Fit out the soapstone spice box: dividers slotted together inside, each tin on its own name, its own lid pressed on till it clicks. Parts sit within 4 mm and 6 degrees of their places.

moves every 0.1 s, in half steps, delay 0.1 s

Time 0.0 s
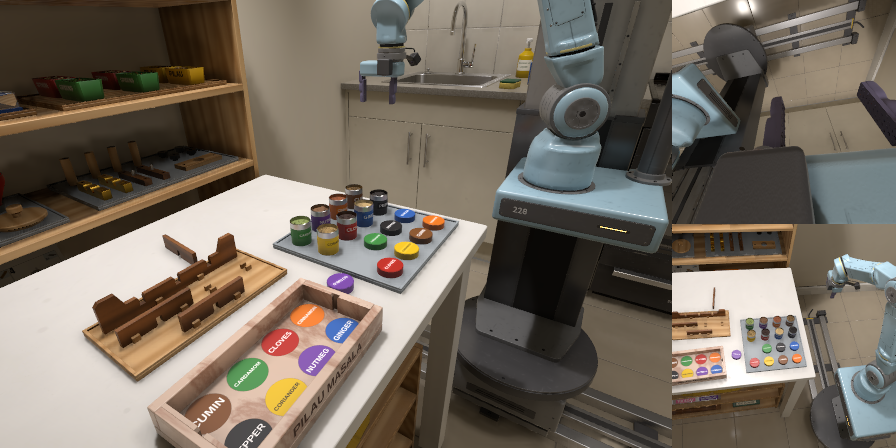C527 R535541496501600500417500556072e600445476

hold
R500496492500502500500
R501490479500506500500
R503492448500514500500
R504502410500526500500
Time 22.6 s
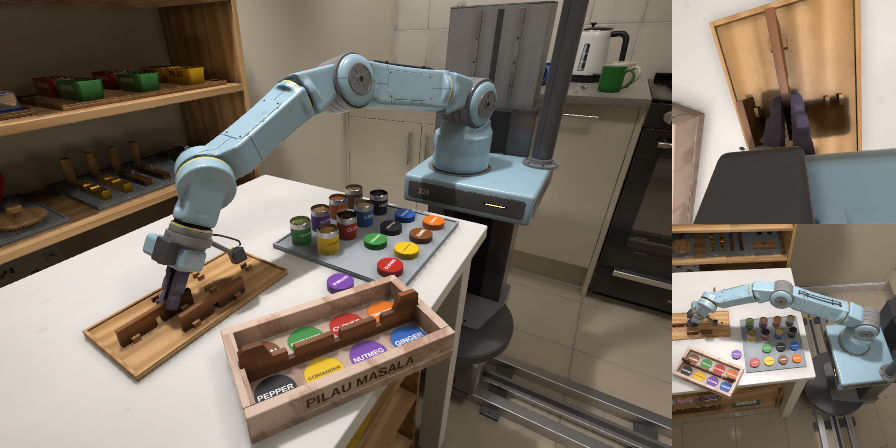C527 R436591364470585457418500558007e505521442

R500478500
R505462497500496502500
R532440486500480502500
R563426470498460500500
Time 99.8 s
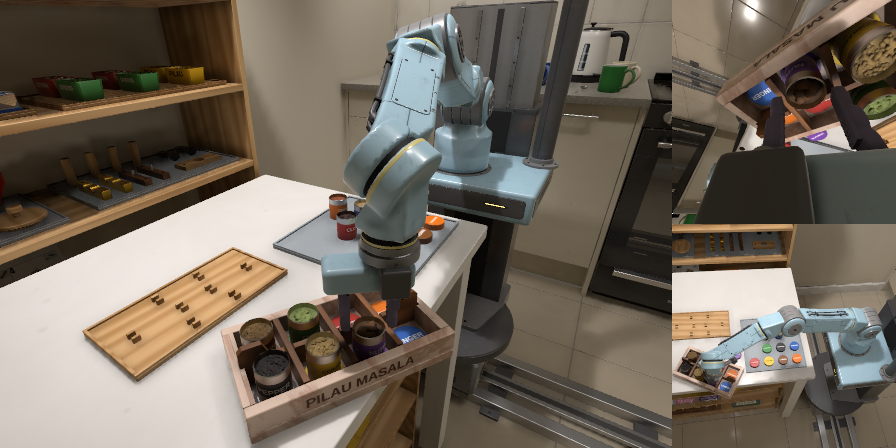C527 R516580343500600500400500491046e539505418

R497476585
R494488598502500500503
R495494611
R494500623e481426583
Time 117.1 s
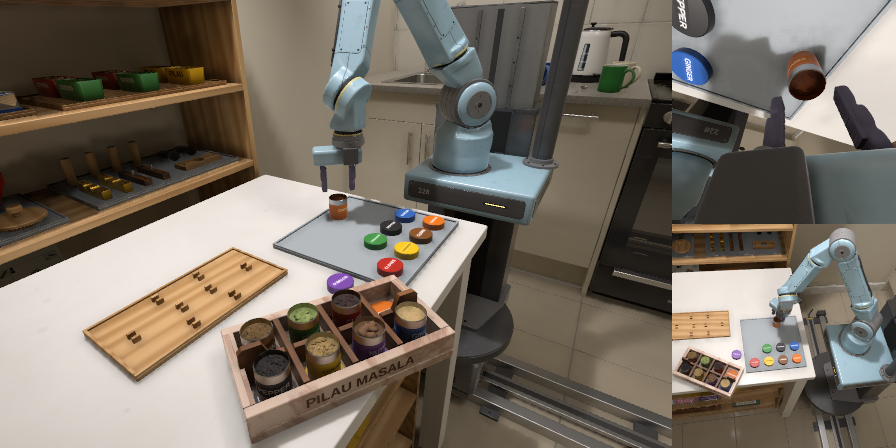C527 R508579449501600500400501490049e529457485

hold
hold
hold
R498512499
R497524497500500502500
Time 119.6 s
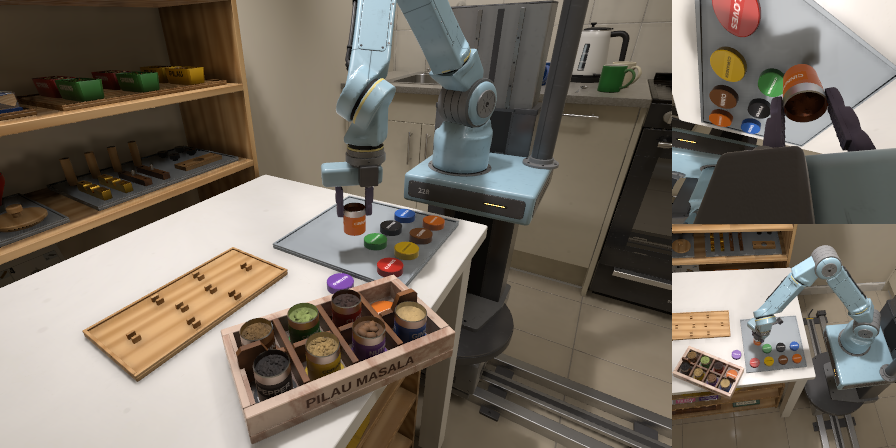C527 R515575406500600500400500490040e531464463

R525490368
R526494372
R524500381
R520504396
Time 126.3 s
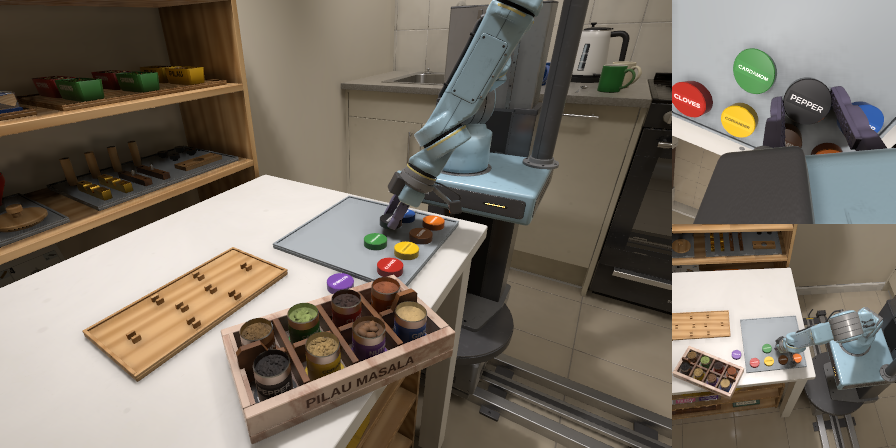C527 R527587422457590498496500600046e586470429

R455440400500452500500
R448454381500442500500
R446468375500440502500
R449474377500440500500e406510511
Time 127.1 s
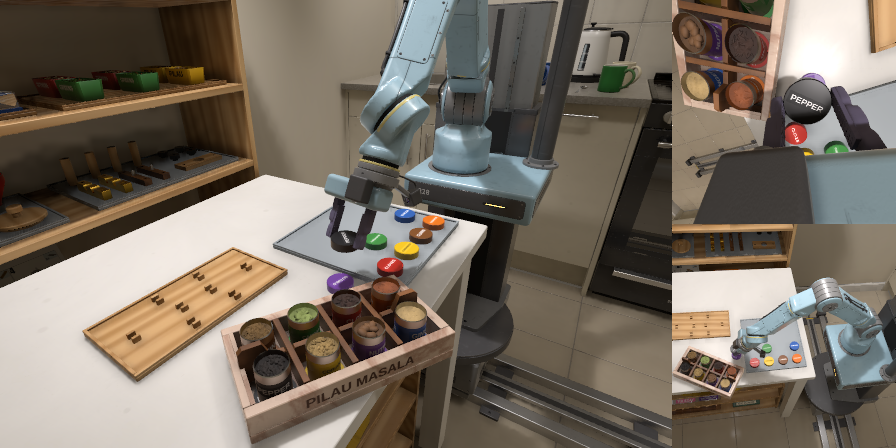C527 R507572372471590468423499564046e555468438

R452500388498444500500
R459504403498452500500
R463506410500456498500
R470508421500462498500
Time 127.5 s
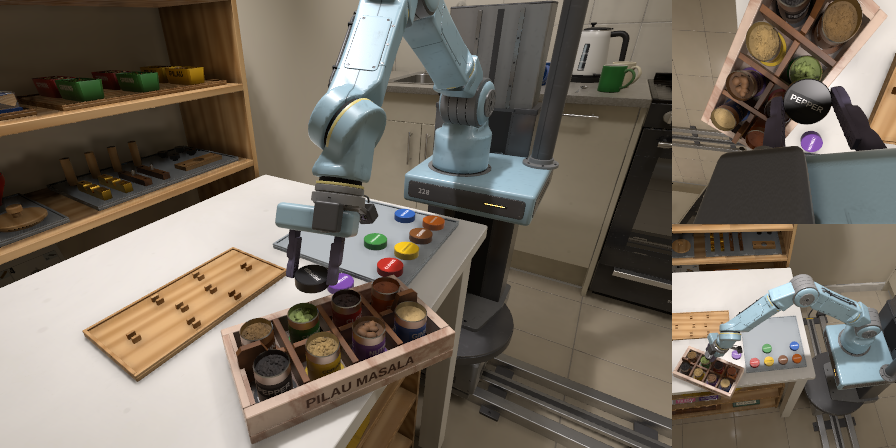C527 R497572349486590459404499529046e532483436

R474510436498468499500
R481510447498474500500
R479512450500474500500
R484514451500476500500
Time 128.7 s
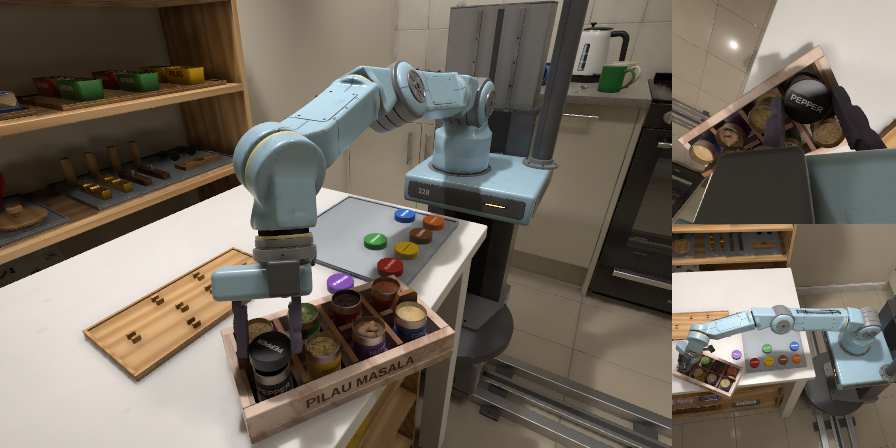C527 R488577327503590457400499491046e525525420

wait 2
R498508500500500498500
R498518500499500496500
R498524500
R500524500
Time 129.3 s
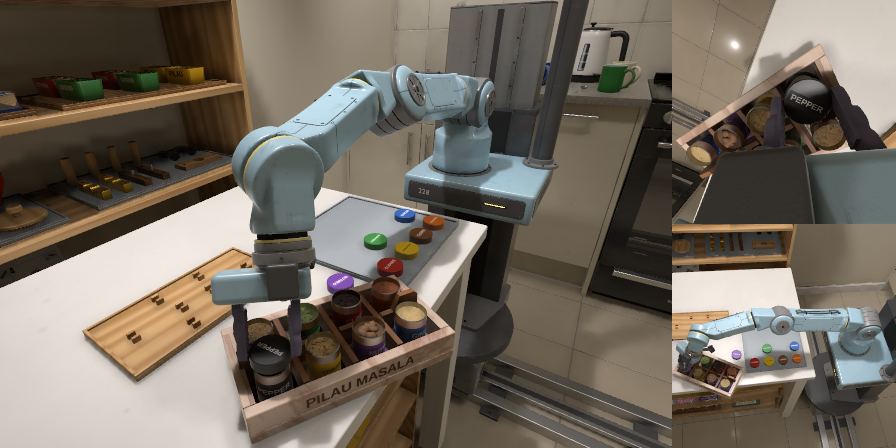C527 R488579327504590457400501491046e525527420

R500524500
R500524500
R500520500502500500500
R500522500
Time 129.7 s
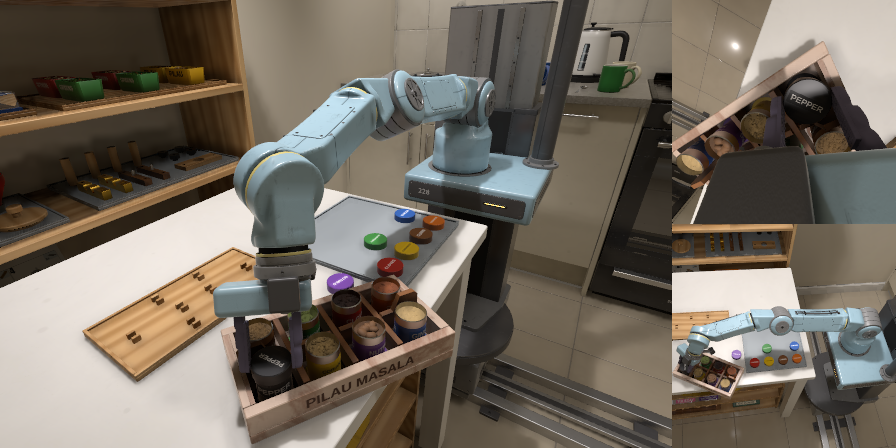C527 R488582327504590456400500491046e525528420

R500522500
hold
hold
R500512500501500498510
R502502501501500498506
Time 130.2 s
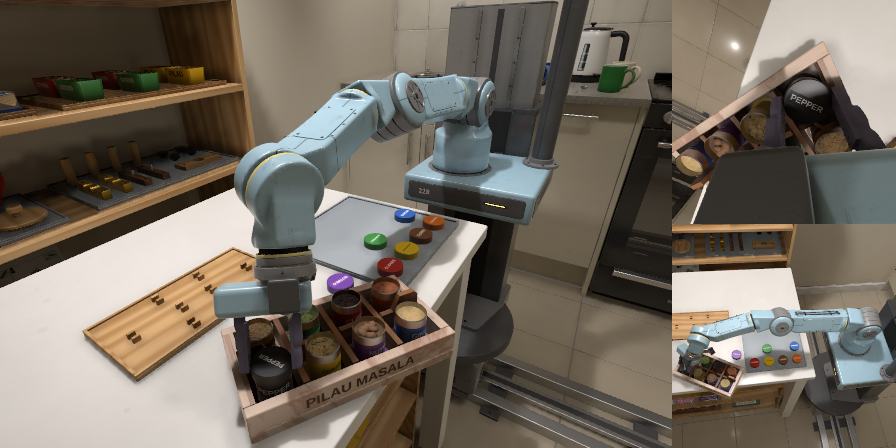C527 R488583327504590456400500491046e525529420

R504498501
R504486501
R502478500
R501468504
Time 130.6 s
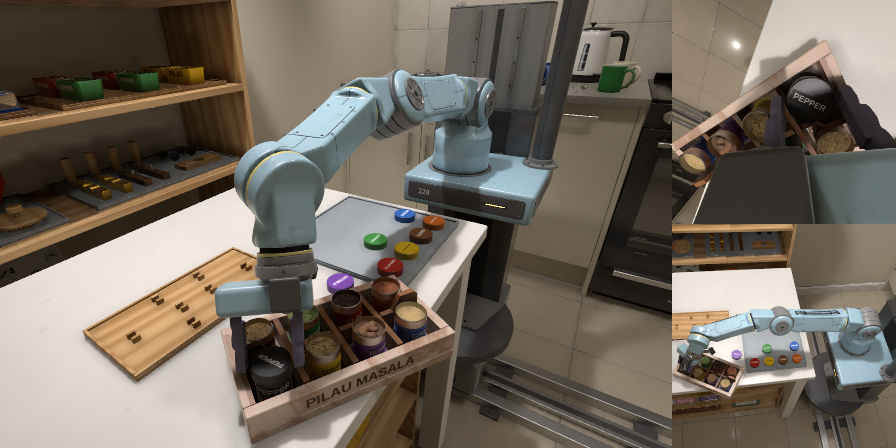C527 R488582327505590457400501491052e525528420

R510462514500498500500
R517466527500496500500
R521466534502496500500
R524468537502496500500
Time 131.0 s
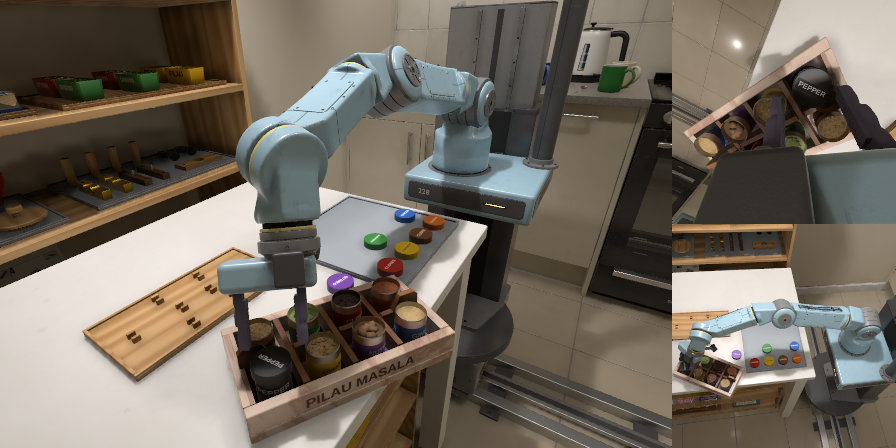C527 R490575330506590457401501490052e523516424

R532478548502494500500
R538486563502494500500
R544488567502494501503
R547492575502492501500
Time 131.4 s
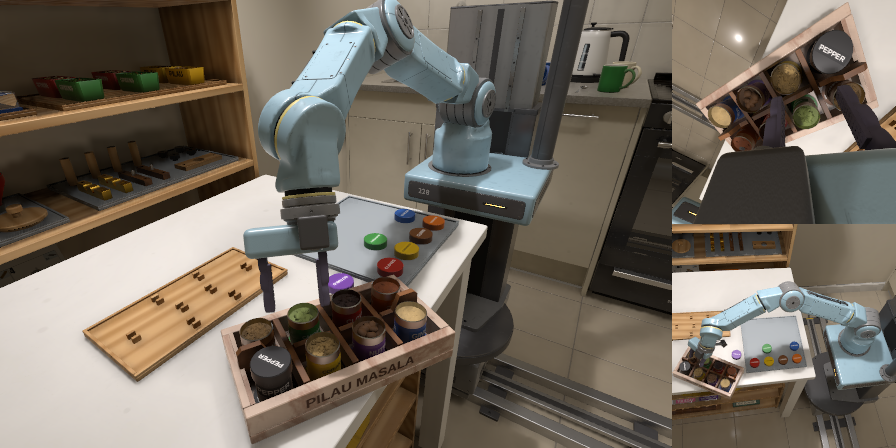C527 R497570340507590458401501486052e521498435

R557498587504490499500
R561502596504488499500
R570508606504488501500
R574514614504488501500
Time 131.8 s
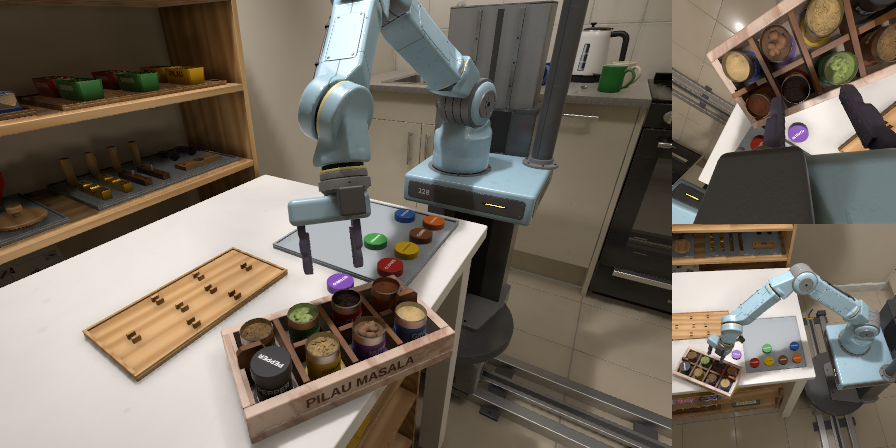C527 R507569356509591460402501481055e522482448

R577518617506486500500
R574522616506486500500
R574526614504488501500
R574528614504488499500
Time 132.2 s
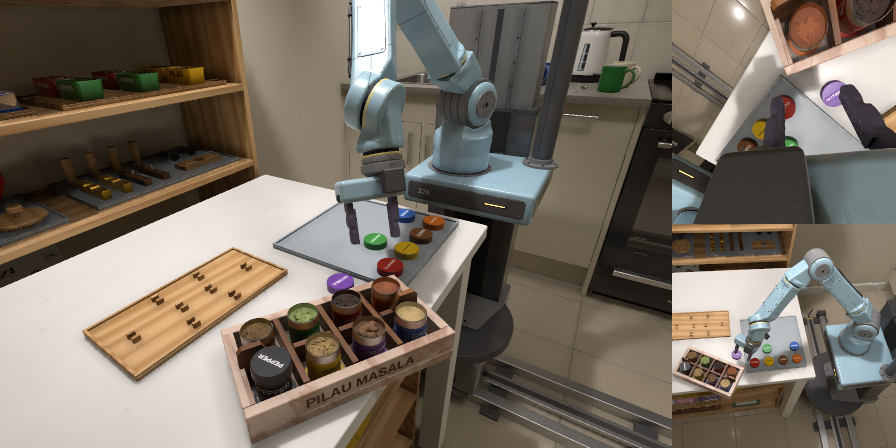C527 R525572384512593464405500470055e526468461

R573532612504486499500
R570534608504488501500
R563536598504490501500
R553534580504490501500
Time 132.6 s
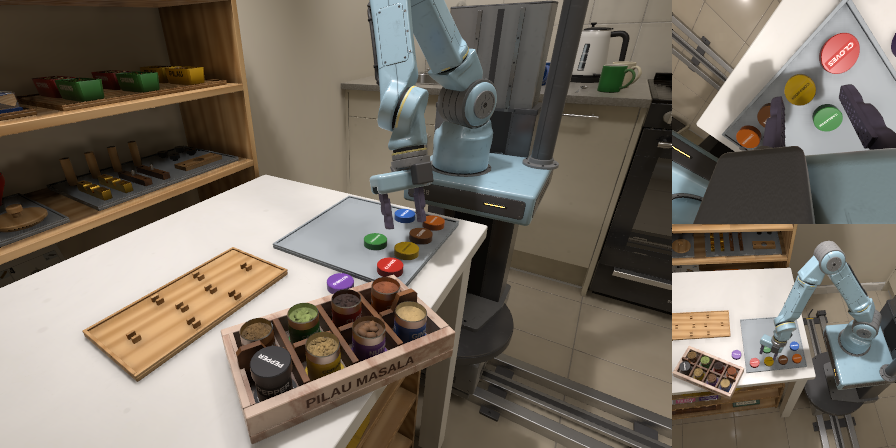C527 R540579409514593467407501462055e531462468

R534530555
R520522532502496500500
R510514514
R503508505
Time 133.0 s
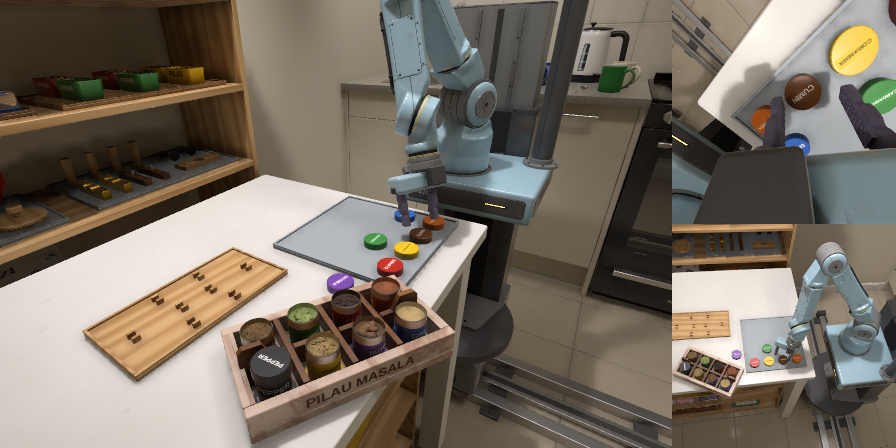C527 R549585421515594470409501457055e533461467

hold
hold
R500500500
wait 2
R500512500
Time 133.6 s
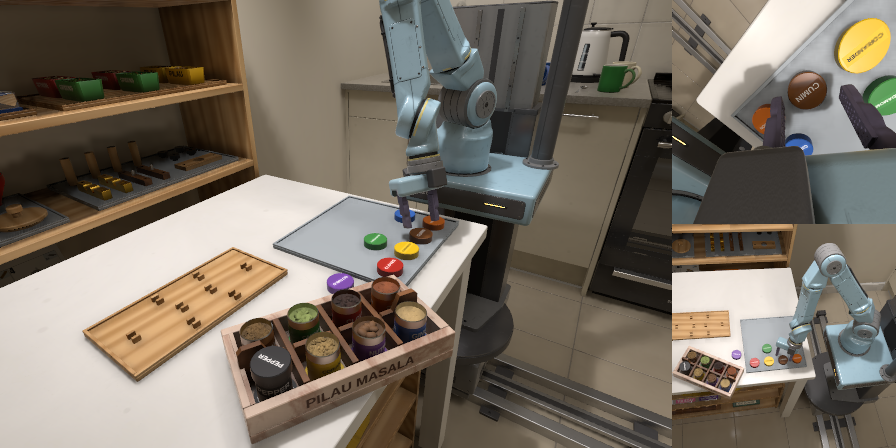C527 R549586422516594470410501457055e533461466

R500526500499500502500
R500532498
R500532498
R498524499
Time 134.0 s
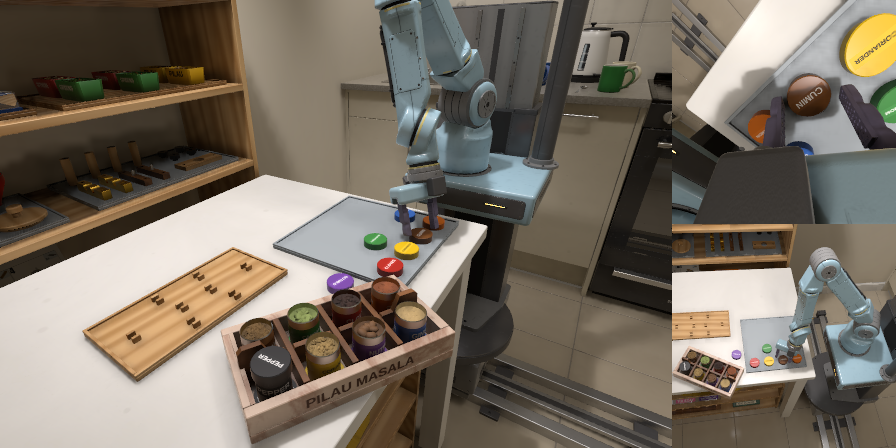C527 R549591422515594469410500457055e532464461

R498512499500500500460
R498502500500500500460
R498500500500500500460
R500500500500500500460
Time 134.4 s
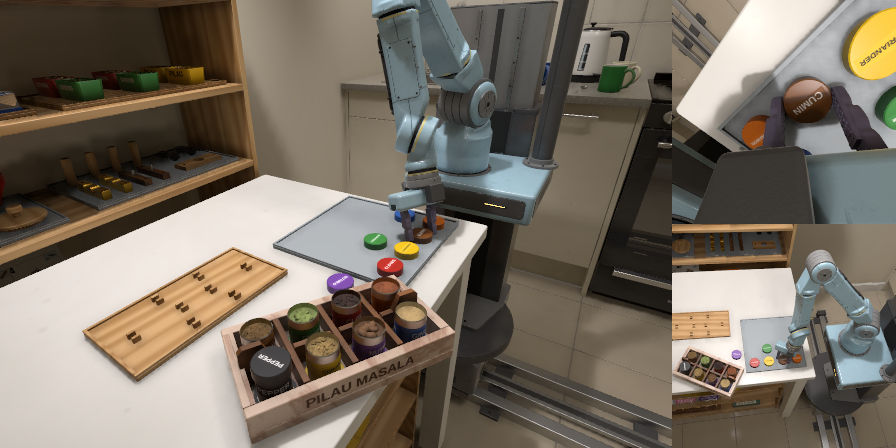C527 R549594422515594469410500457046e530467458

R500500500500500500490
R500500500500500500490
R500500500500500500490
R500498500
R500492500
R500480498
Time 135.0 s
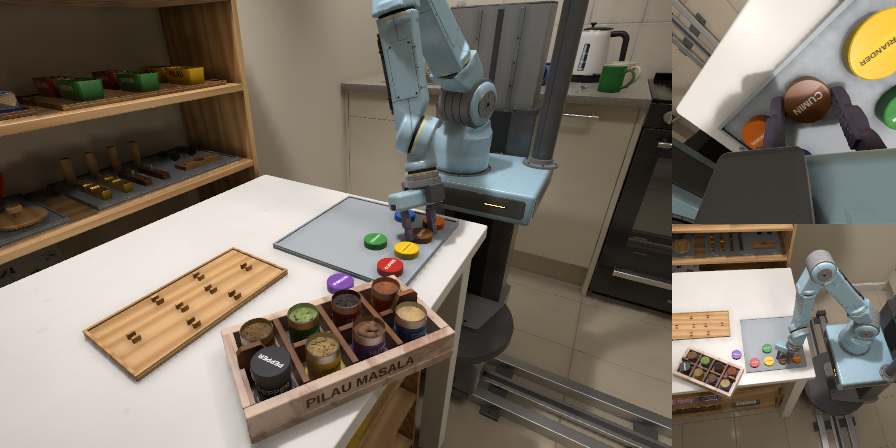C527 R549594422515594469410500457046e530467458

R494466493
R474458471500506500500
R453454444500510500500
R432462418500514500500
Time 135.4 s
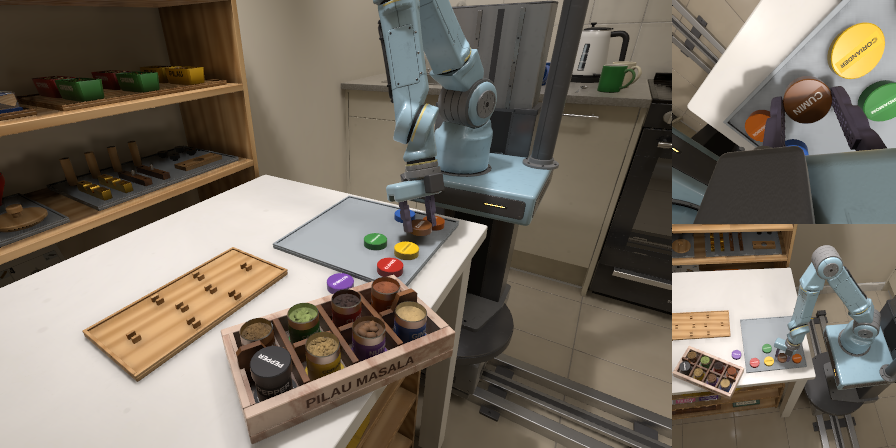C527 R546587419514594469409500459046e532463464

R416468401498518500500
R409476393500520500500
R409482393500520500500
R408488389498520500500
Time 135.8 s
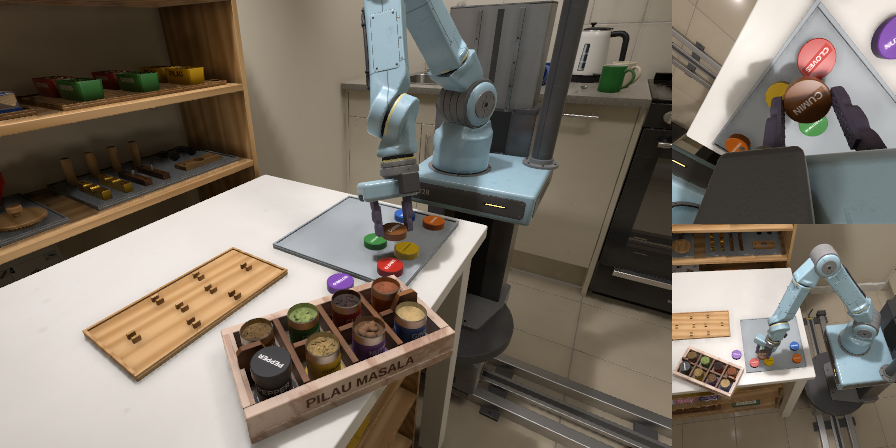C527 R530580399510594468405500470046e528466464

R409492391498520500500
R409492391500520502500
R409494393500520502500
R418496401498520500500
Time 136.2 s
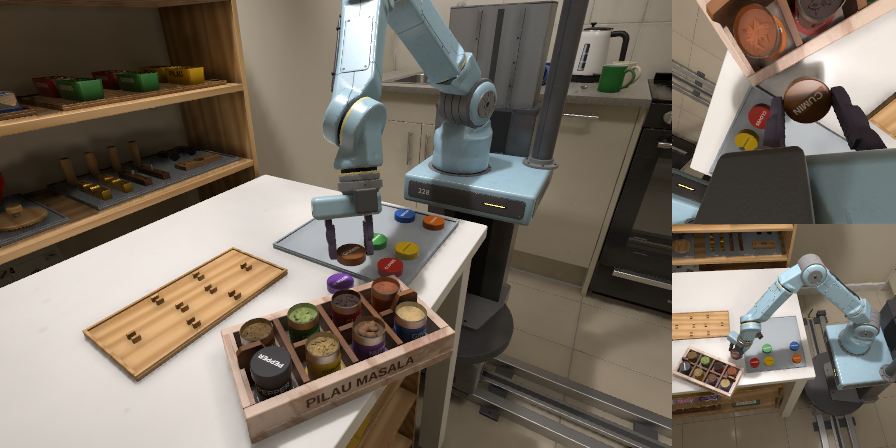C527 R510578375505594467401500485046e524476452

R423498408498518500500
R432500418499514502500
R441500428500512502500
R445500435500512500500
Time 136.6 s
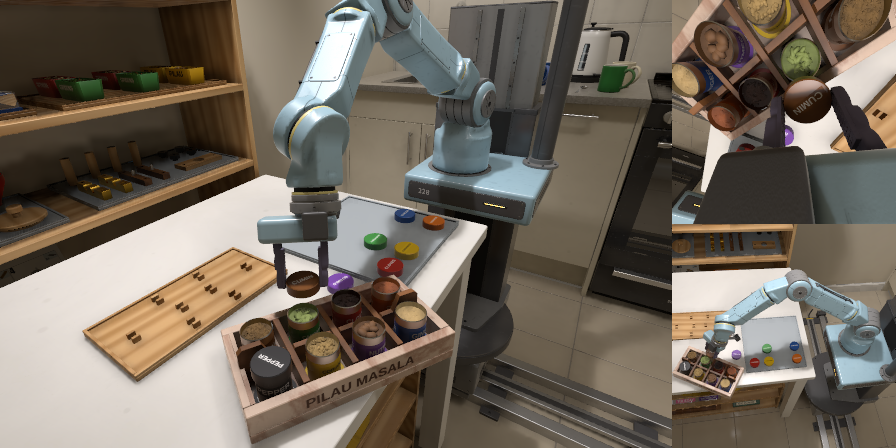C527 R493577355501594466400500498046e521491439

R453502442498512500500
R462502454499510502500
R474500469
R485500483500502500500
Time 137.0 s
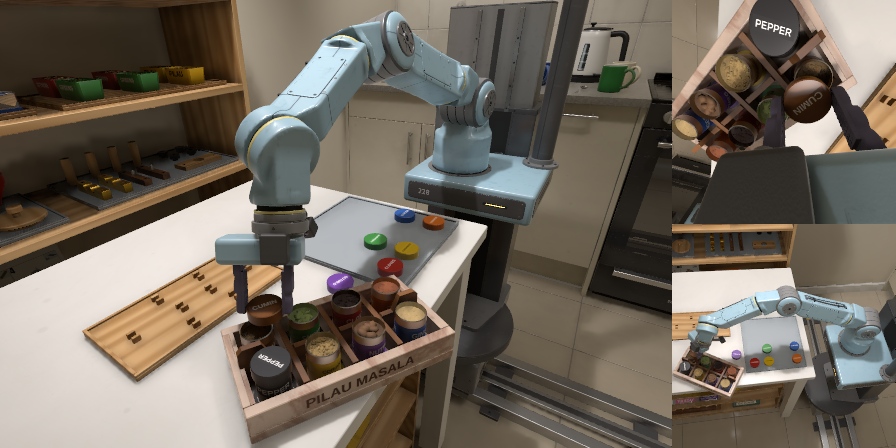C527 R483577343498594466400500506046e521507429

R492500492500502500500
hold
hold
R500500500
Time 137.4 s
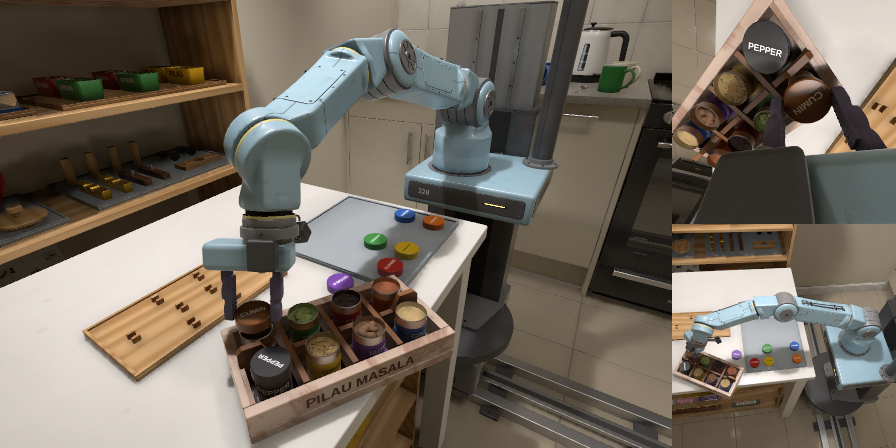C527 R481577340497594466400500508046e522512427

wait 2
R500510500
R500520500
R500524500501500498500
R500524500
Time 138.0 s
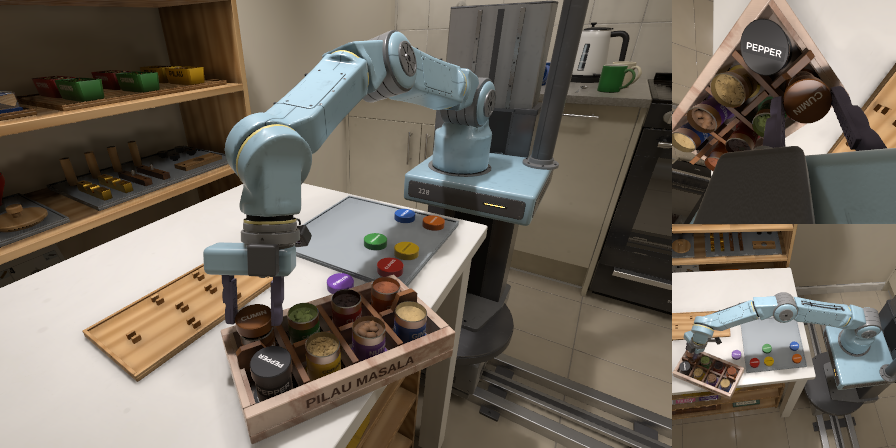C527 R481579340497594466400500508046e522513427

R500526500
R500524500
R498520500
R500522500
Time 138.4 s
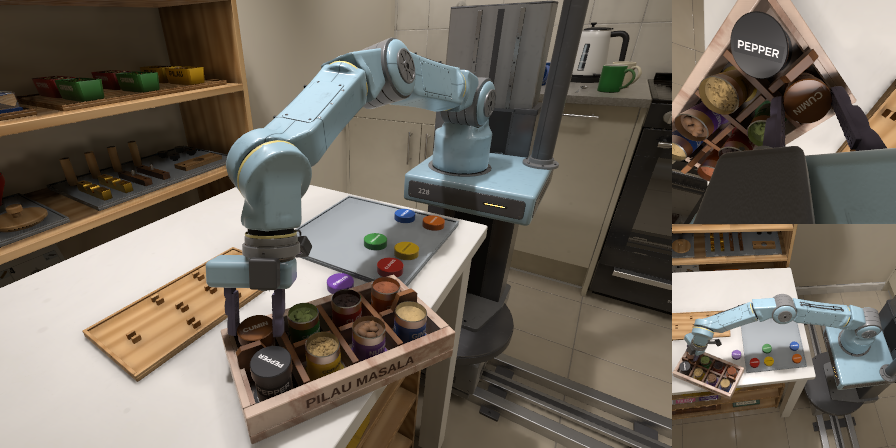C527 R481583340497594466400500508046e521516426

hold
hold
R500512500501500498510
R502502500501500498506
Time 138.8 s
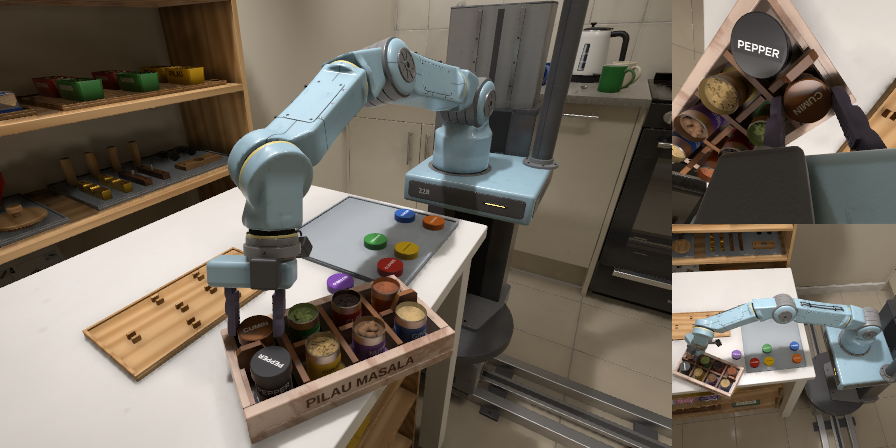C527 R481583340497594466400500508046e521515426

R502492500
R504486499
R502480501
R505470505
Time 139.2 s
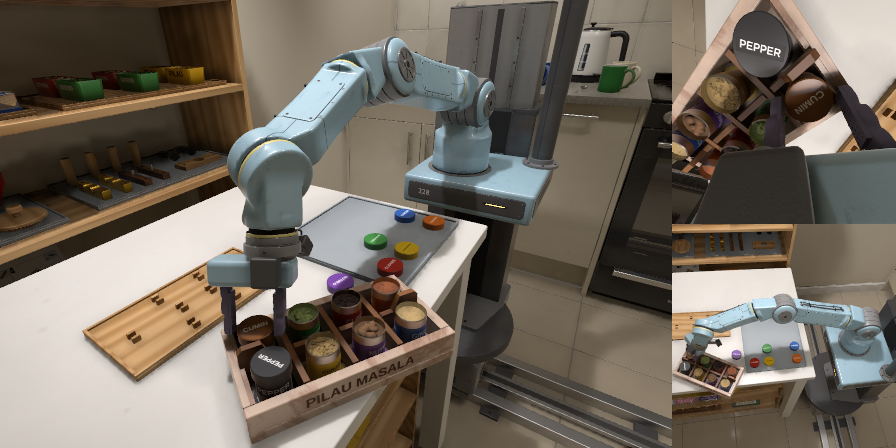C527 R481583340498594466400501508052e521515426

R520468524500496502500
R537472542502492501500
R549478558502492500500
R558492566504490499500
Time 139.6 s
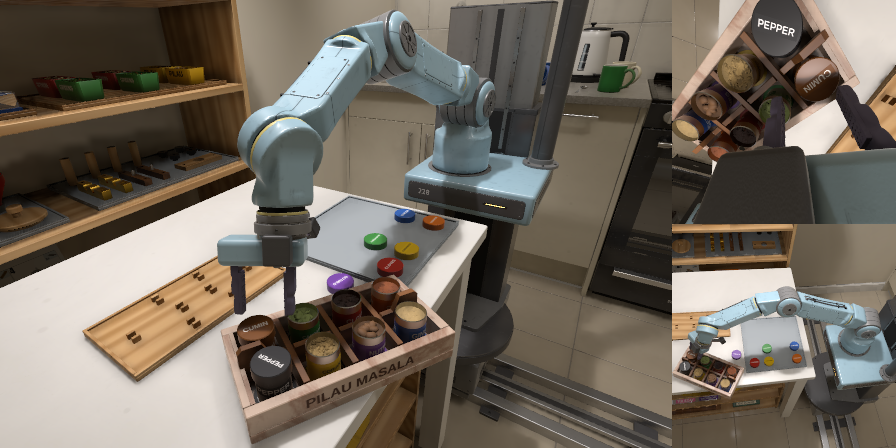C527 R486576345498594467400500505052e522503431

R566500574504488499503
R571504579504488499500e509426553
R580512589506488499500
R585516594506486499500
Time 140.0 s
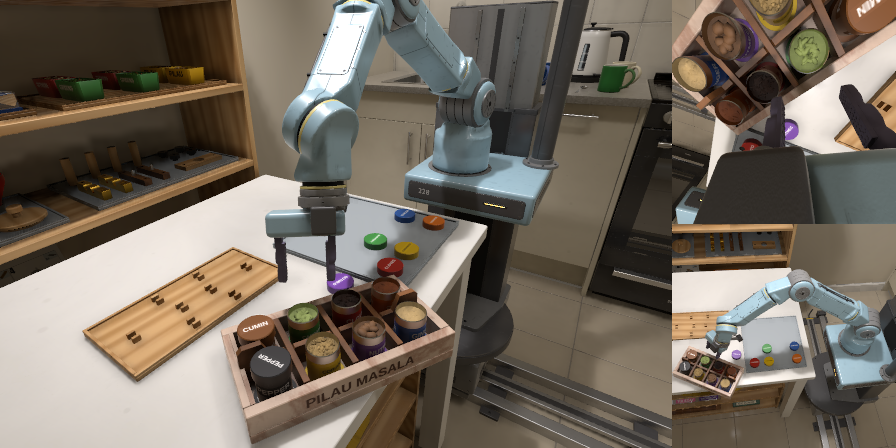C527 R499576361501595469400500497055e524485442

R589522600504484501500
R592524605504484501500
R592526603506484500500
R587528600506484499500
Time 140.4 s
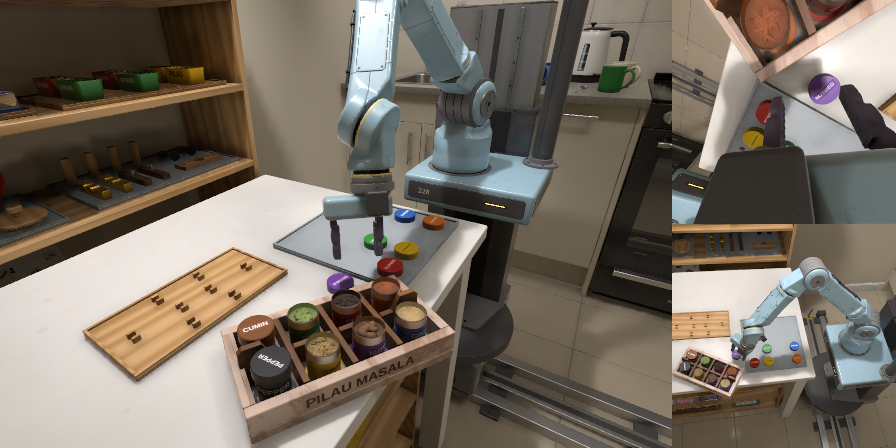C527 R518580382504596472401500486055e530471452

R583528593506486499500
R568522576506488500500
R548516552504492501500
R527510533502496500500
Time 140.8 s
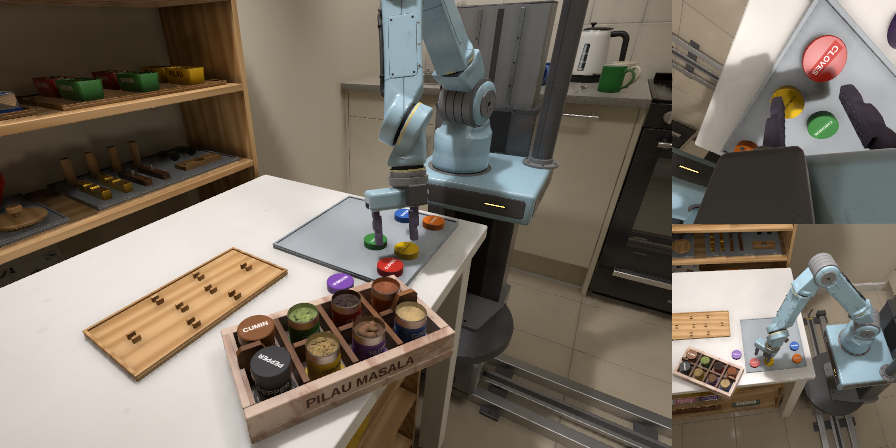C527 R536585402506597476403500476055e537464455

R515506517
R506502507
R503502503
R500502502500498500500
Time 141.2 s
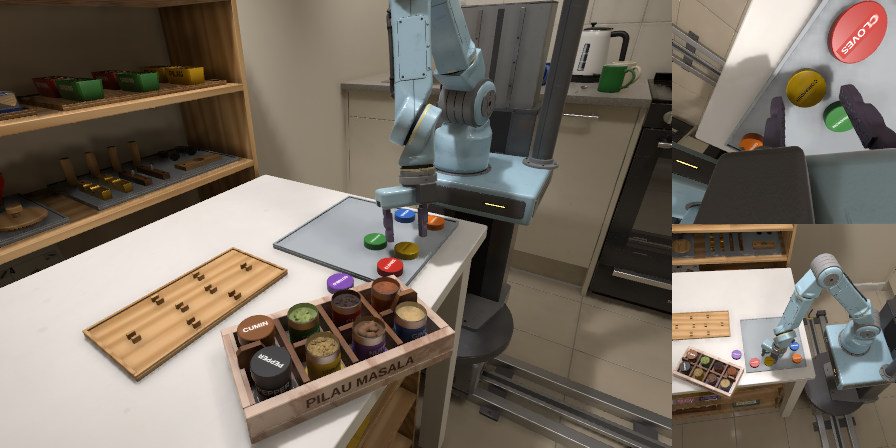C527 R540586407507597477403500474055e538463455

hold
hold
hold
R500512498
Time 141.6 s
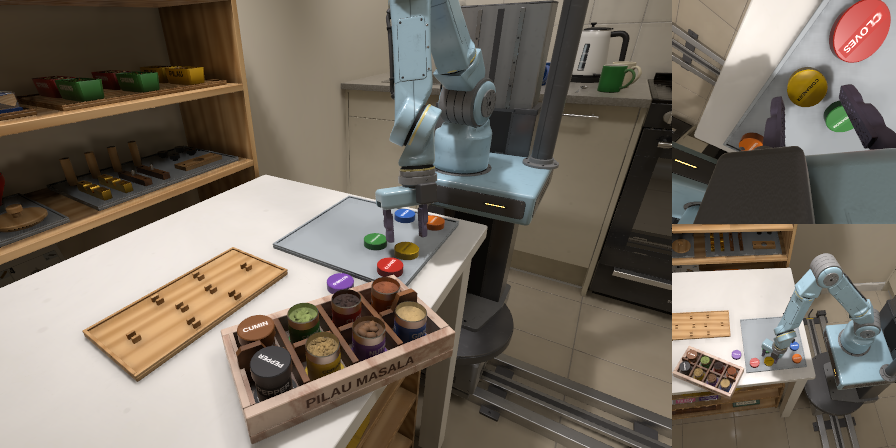C527 R540587407507597477404500473055e538463455

R500524498
R499532496
R500532498
R498522499
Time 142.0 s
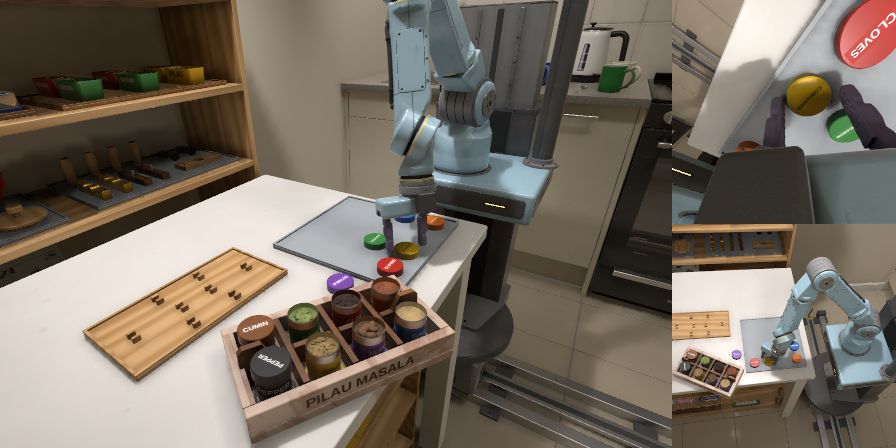C527 R540591407507597477404500473055e537466451

R498510499500502500460
R498504500500502500460
R498502500500500500460
R500500500500500500460
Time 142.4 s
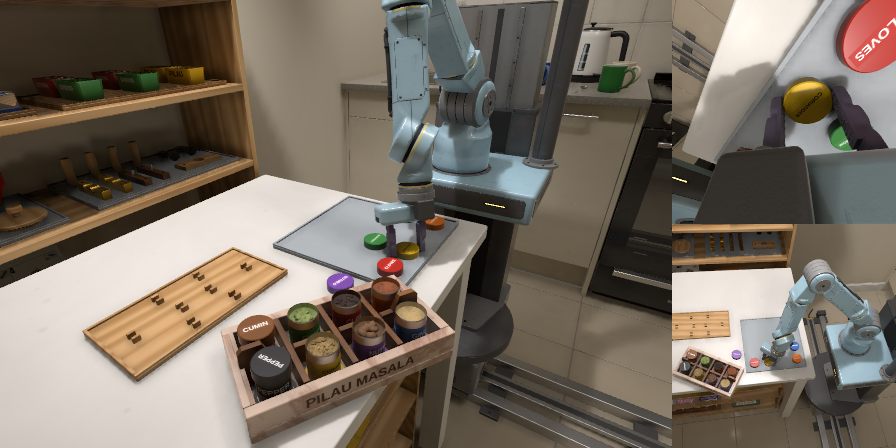C527 R540594407507597477403501474047e536469449

R500500500500500500490
R500496500500500500490
R498492500500500500490
R497482497
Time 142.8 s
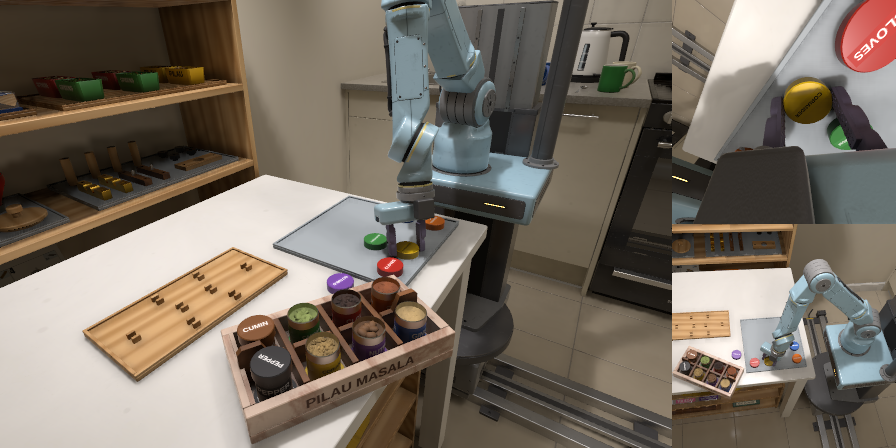C527 R539594407507597477404501474046e536468449

R495470487500502500500
R482458459500506500500
R464450431500512500500
R452452407500516500500
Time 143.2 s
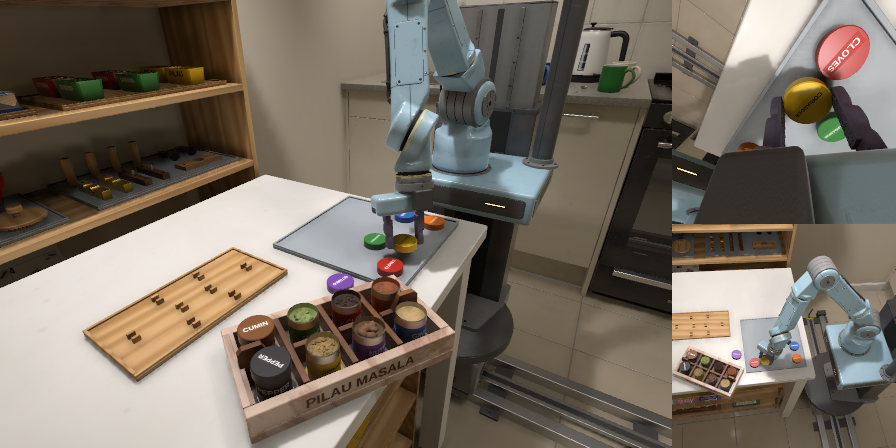C527 R536586400506597477403500477046e537466452

R447460394500518500500
R442468383500518500500
R440472383498520500500
R440478383498520500500
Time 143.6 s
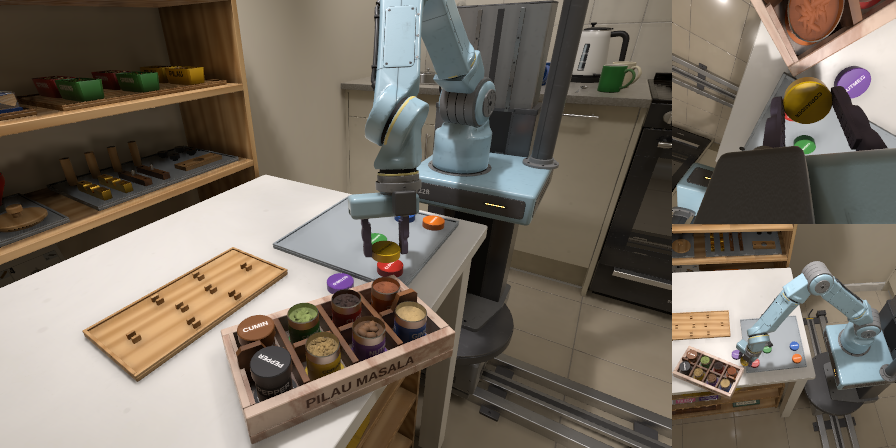C527 R524578377503597477400501490046e536470447

R442482384498520500500
R446488392500518500500
R451492401500516502500
R454498413499516502500
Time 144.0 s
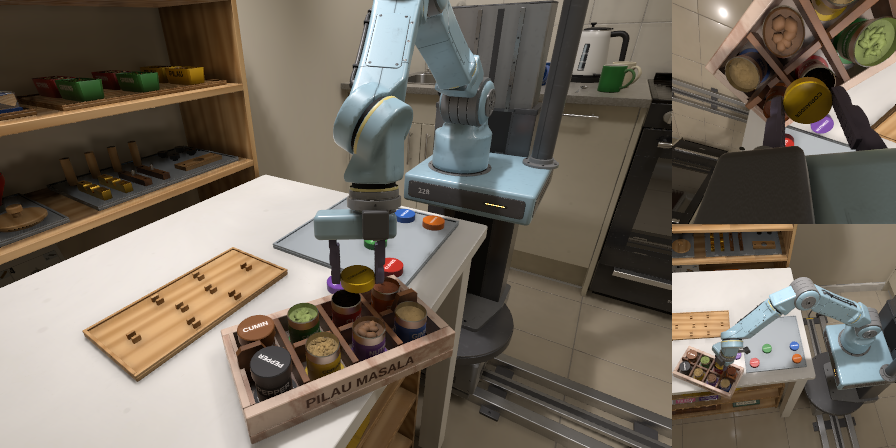C527 R512574353500597477400501505046e535483434

R460502423498514500500
R464504431498512500500
R474508447498508500500
R481510464500506500500
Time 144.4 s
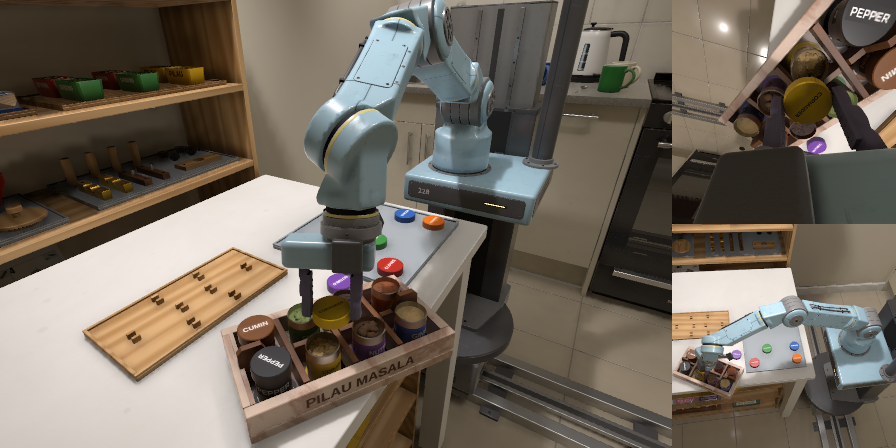C527 R504575336497597476401501514046e535500422

R489508480500504500500
R496508491
hold
R500502498
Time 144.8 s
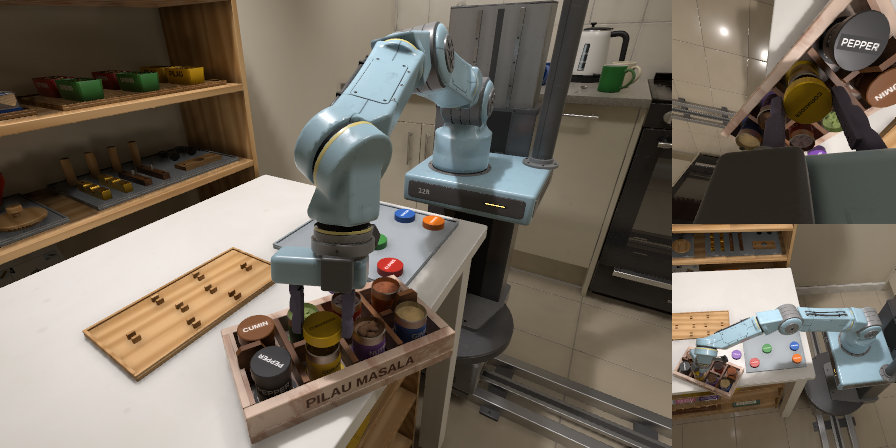C527 R502577333497597476401501517046e536510418

hold
hold
hold
R500510500
R498520500
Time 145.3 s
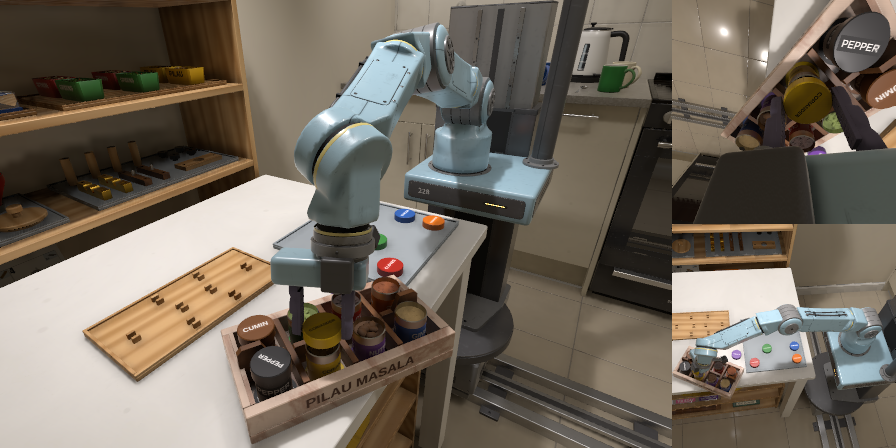C527 R502577332496597476401500517046e536510418

R498526500
R500526500
R500526498500500502500
R500526500
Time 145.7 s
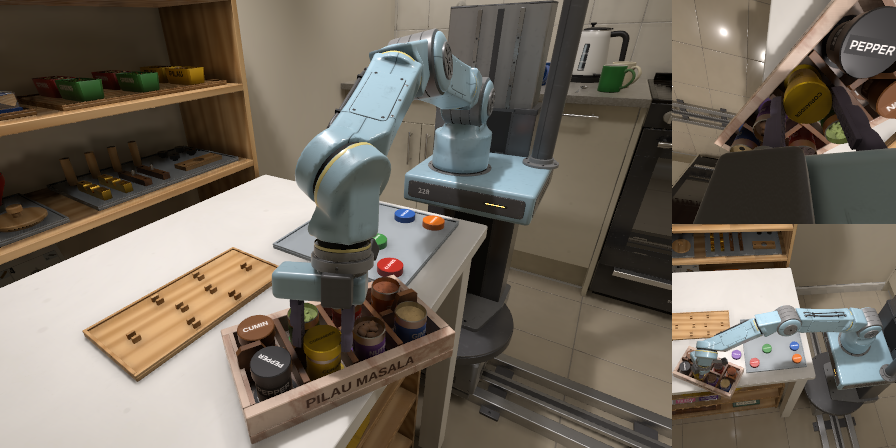C527 R502582332496597476401500517046e535512417

R500520500
R500522500
hold
hold
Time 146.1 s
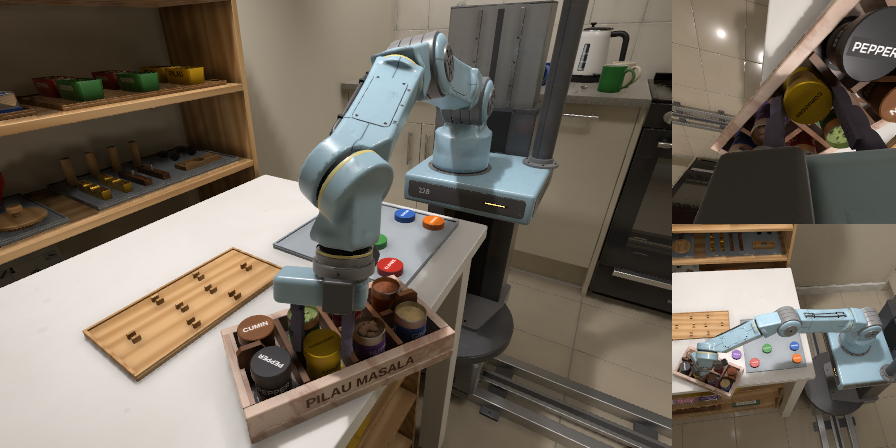C527 R502584332494597476401499517046e535513417

R502512501501500498510
R502502501502500500505
R502498500
R502486500
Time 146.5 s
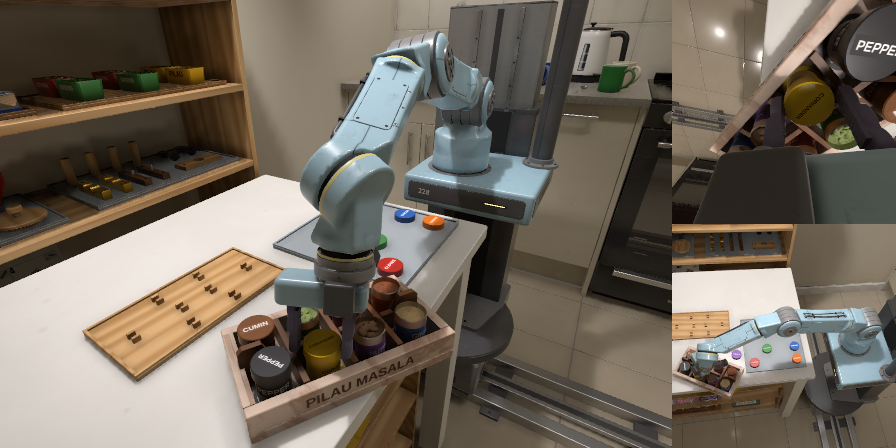C527 R502584332494597477401498517051e536513417

R502480501
R504472507
R509466529
R515468554502500500500
